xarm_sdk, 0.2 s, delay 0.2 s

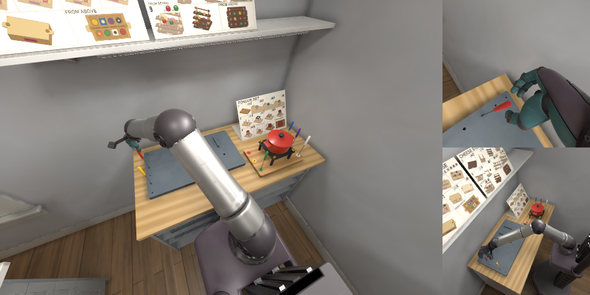R 675 341 223, 5 2 -100, 88 47 5, 34, tips 15 22 124, 24 71 125, 6 71 125, -10 40 66, -21 39 59. Base. Camera 15 125 831, 60 -26 -76, -39 -92 0
arm.set_servo_cartesian([675.1, 341.0, 222.8, 177.0, 0.0, 118.3])
arm.set_gripper_position(298)
arm.move_thumb(15.0, 22.5, 124.0)
arm.move_index(23.5, 71.1, 125.0)
arm.move_middle(6.3, 71.1, 124.9)
arm.move_ring(-9.6, 39.9, 65.6)
arm.move_little(-21.0, 39.3, 59.3)
base.move(0.0, 0.0, 0.0)

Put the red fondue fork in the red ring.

arm.set_servo_cartesian([672.6, 341.0, 205.8, 177.0, 0.0, 118.3])
arm.set_gripper_position(230)
arm.move_thumb(15.0, 26.5, 124.0)
arm.move_index(23.5, 67.1, 125.0)
arm.move_middle(6.3, 67.1, 124.9)
arm.move_ring(-9.7, 39.9, 65.9)
arm.move_little(-20.8, 39.3, 59.3)
base.move(0.0, 0.1, 0.0)
